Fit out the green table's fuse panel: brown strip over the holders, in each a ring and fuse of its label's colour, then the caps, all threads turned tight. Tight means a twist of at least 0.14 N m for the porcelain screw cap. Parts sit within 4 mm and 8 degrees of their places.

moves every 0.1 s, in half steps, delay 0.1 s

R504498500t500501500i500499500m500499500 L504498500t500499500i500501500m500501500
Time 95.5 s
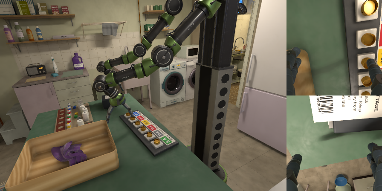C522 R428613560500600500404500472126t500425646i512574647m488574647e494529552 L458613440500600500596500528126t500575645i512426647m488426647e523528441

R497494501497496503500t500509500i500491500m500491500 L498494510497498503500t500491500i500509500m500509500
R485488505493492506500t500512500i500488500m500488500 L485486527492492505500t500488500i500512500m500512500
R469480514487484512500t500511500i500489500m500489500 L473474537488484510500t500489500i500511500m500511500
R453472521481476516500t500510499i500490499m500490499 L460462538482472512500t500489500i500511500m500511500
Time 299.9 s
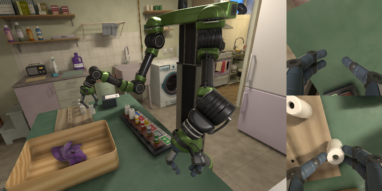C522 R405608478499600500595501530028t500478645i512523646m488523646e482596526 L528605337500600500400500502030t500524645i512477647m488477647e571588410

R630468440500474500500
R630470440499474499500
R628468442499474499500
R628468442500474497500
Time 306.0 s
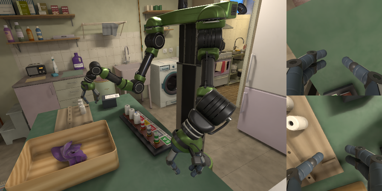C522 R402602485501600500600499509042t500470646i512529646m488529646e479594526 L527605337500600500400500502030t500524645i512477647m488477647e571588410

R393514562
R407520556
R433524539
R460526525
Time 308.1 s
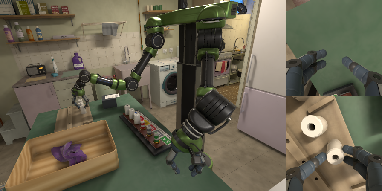C522 R378617498500600500600500507032t500475645i512525646m488525646e470590531 L527605337500600500400500502030t500524645i512477647m488477647e571588410

Rt500508498i500495499m500495499
Rt500513496i500491497m500491497
R501496501t500512496m500491497
R507486498t500511497i500490498m500490498
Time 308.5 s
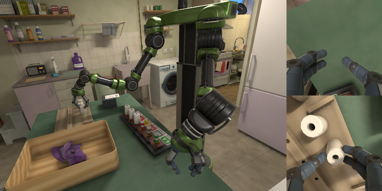C522 R378617498500600500600500507029t500477644i512523646m488523646e470590531 L527605337500600500400500502030t500524645i512477647m488477647e571588410

R518474492
R542464476500494500500m500490497
R568462459500488500500
R591464443500482500500
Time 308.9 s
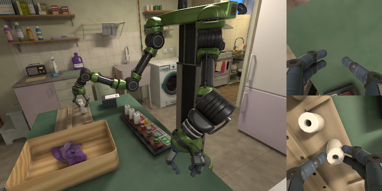C522 R381613496500600500600500508028t500477645i512523646m488523646e471590531 L527605337500600500400500502030t500524645i512477647m488477647e571588410

R607468435500480500500
R612470430499480499500
R615472429499480499500
R614474431500480497500
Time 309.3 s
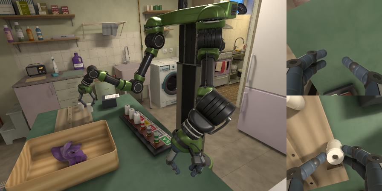C522 R399608485500600500598500519028t500477645i512523646m488522646e479595528 L528605337500600500400500502030t500524645i512477647m488477647e571588410

R614474431501480499500
R614474431501480499500
R615472429500482500500
R615474429499482499500
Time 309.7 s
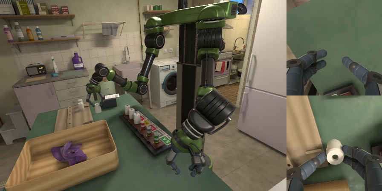C522 R418604472500600501595500531028t500477645i512523646m488522646e487597524 L527605337500600500400500502030t500524645i512477647m488477647e571588410

R615474429499480499500
R614474431499480499500
R614472431499480499500
R614472431499480499500
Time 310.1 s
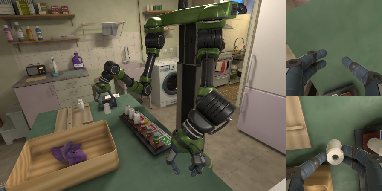C522 R437599460500600500591500541028t500477645i512523646m488522646e494598520 L528605337500600500400500502030t500524645i512477647m488477647e571588410

R612472430500480497500
R614474431500480497500
R614474431500480500500
R614474431500480500500
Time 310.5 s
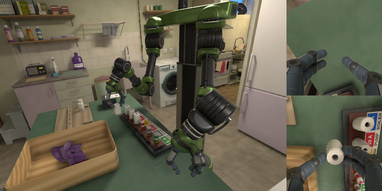C522 R456595448500600500586500552028t500477645i512523646m488522646e500598514 L528605337500600500400500502030t500524645i512477647m488477647e571588410

R614474431500480500500
R614474431499480499500
R614478431499480499500
R605492437499482499500
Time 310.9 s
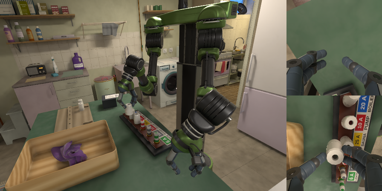C522 R476591435500600500579500561028t500477645i512523646m488522646e507595507 L528605337500600500400500502030t500524645i512477647m488477647e571588410

R593508444499484499500
R565522462
R536528479
R514524494
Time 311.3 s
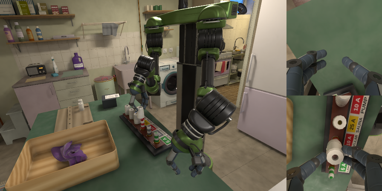C522 R490592426500600500573500568028t500477645i512523646m488522646e514593502 L528605337500600500400500502030t500524645i512477647m488477647e571588410

hold
hold
hold
hold
R503510506503498500500
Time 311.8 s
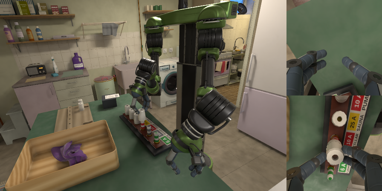C522 R491595425501600500573500568028t500477645i512523646m488522646e515594503 L527605337500600500400500502030t500524645i512477647m488477647e571588410

R502522507506498500500
R502536507
R502544504
R502546504
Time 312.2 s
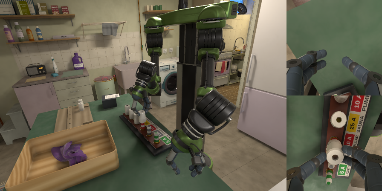C522 R491599426501600502573498568028t500477645i512523646m488522646e515595504 L528605337500600500400500502030t500524645i512477647m488477647e571588410

R502544504
R502536504
R500528503
R500522503
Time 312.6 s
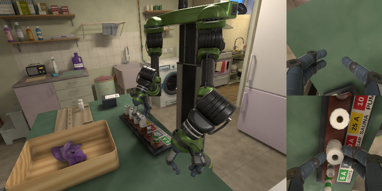C522 R492606426501600502573498569028t500477645i512523646m488522646e516597508 L528605337500600500400500502030t500524645i512477647m488477647e571588410

R500516503
R500510503
hold
Ri500491497m500492498
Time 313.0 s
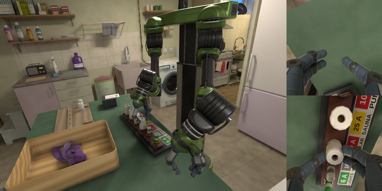C522 R492609426501600502573498569028t500477645i512522646m488522646e516598510 L528605337500600500400500502030t500524645i512477647m488477647e571588410

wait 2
R500500503500534500500
R500500503500568500500
R499500504500594500500
R499498504500596500500t500509498i500493498m500494499
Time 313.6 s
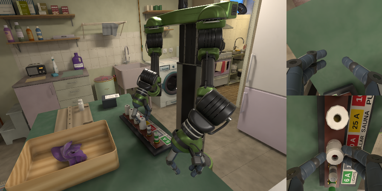C522 R491609426501600502582498557028t500477645i512522646m488522646e516597508 L527605337500600500400500502030t500524645i512477647m488477647e571588410

R500498503501570501500t500503499i500498499m500498499
R500496503501538501500t500499500i500501500m500501500
Rt500498500i500502500m500502500
R500492503t500497500i500503500m500503500
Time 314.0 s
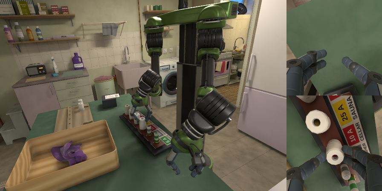C522 R491609426502600502599498516030t500476645i512523646m488523646e517595503 L528606337500600500400500502030t500524645i512477647m488477647e571588410

R499478504t500497500i500503500m500503500
R495462509t500497500i500503500m500503500
R477444519t500497500i500503500m500503500
R453434536500502500500t500497500i500503500m500503500
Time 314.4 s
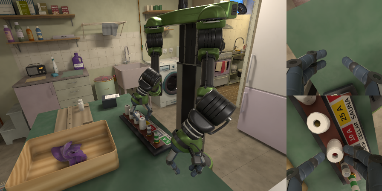C522 R491606426502600502599498515037t500473645i512526646m488526646e517594502 L527605337500600500400500502030t500524645i512477647m488477647e571588410

R424444555500504500500
R402464570500504500500
R390486580500504500500
R387498583500504500500
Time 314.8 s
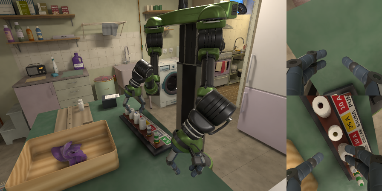C522 R481597434502600502599498513042t500470645i512529646m488529646e512593502 L528605337500600500400500502030t500524645i512477647m488477647e571588410

R385504585500506500500
R385506585
R384506583500506503500
R385508585
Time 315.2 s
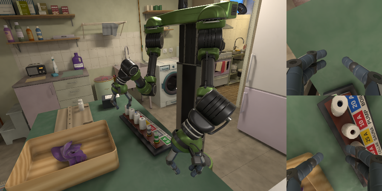C522 R461597447502600501599498510042t500470645i512529646m488529646e504596510 L527605337500600500400500502030t500524645i512477647m488477647e571588410

R384506583500504503500
R387508583499504501500
R387506583499506501500
R387508583
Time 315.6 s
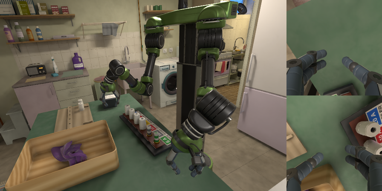C522 R441599461502600501600498508042t500470645i512529646m488529646e496597516 L528605337500600500400500502030t500524645i512477647m488477647e571588410

R385506585501506501500
R384506583
R384506583500504503500
R384508583499504501500
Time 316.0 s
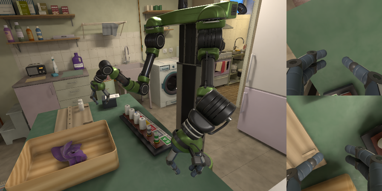C522 R422600475502600501600498505042t500470645i512529646m488529646e489597522 L528605337500600500400500502030t500524645i512477647m488477647e571588410

R385506585499506501500
R385506585
R387506583500504503500
R387506583500504503500
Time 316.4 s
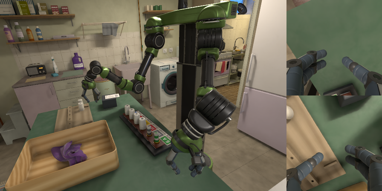C522 R402602488502600501600498502042t500470645i512529646m488529646e479594526 L527605337500600500400500502030t500524645i512477647m488477647e571588410

R387508583500506503500
R387508583499506501500
R395512577499506501500
R406516568
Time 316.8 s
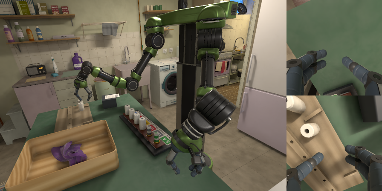C522 R383603502501600501600499499042t500470645i512529646m488529646e469589531 L527605337500600500400500502030t500524645i512477647m488477647e571588410

R431524551
R459526533
R482520516
hold
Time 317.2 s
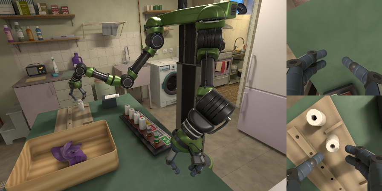C522 R369607511501600501600499498042t500470645i512529646m488529646e462585535 L527605337500600500400500502030t500524645i512477647m488477647e571588410

hold
hold
R503510500499502501500
R504522501
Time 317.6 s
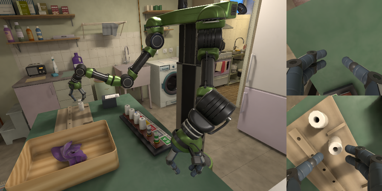C522 R368608512501600501600499498042t500470645i512529646m488529646e462585535 L527605337500600500400500502030t500524645i512477647m488477647e571588410

R504536501499502501500
R503542503t500503500i500497500m500497500
R503538503i500498500m500498500
R501530501i500497500m500497500
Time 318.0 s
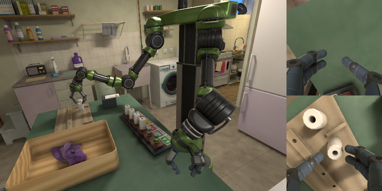C522 R368614512500600500600500497040t500471645i512528646m488528646e464587536 L527605337500600500400500502030t500524645i512477647m488477647e571588410

R501518501t500503500i500497500m500497500
Rt500508498i500494499m500494499
Rt500502500i500498500m500498500
Rt500502501i500497501m500497501
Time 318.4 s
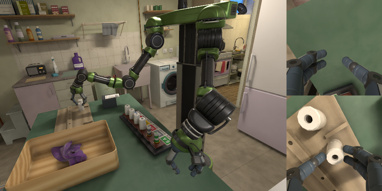C522 R368617512500600500600500496031t500476644i512525646m488524646e465588536 L527605337500600500400500502030t500524645i512477647m488477647e571588410

Ri500499500m500499500
Rt500506499i500495499m500495499
Rt500511496i500492497m500492497
R503498500t500512495i500491497m500492497
R508486497t500512496i500489497m500490497
R519472488
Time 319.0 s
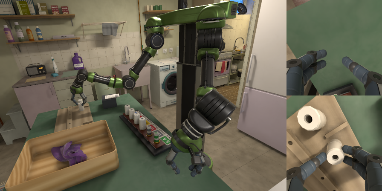C522 R368617512500600500600500496029t500477645i512523646m488523646e465588536 L527605337500600500400500502030t500524645i512477647m488477647e571588410

R543464469500496500500
R568464451500490500500
R591468432500486500500
R605472423500484500500
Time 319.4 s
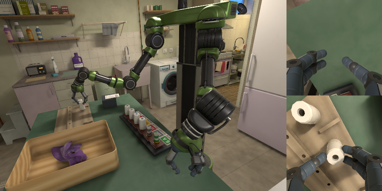C522 R374613508500600500600500499028t500478644i512523646m488523646e468589534 L527605337500600500400500502030t500524645i512477647m488477647e571588410

R610476417500482500500
R612478415499482499500
R612480415500482497500
R612480415500484497500
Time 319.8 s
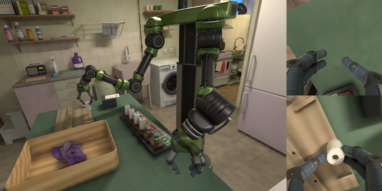C522 R392609494499600500600501509028t500478644i512523646m488523646e478594530 L527605337500600500400500502030t500524645i512477647m488477647e571588410

R610480417501484499500
R612480418500484500500
R612478418499484499500
R613478417499484499500
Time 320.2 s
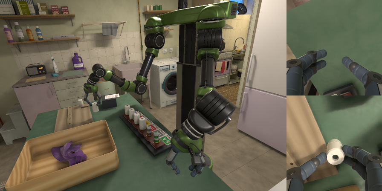C522 R411605479499600500598501518028t500478644i512523646m488523646e486597526 L527605337500600500400500502030t500524645i512477647m488477647e571588410

R612478415499484499500
R612480415499482499500
R610480417500482500500
R610480417500482500500
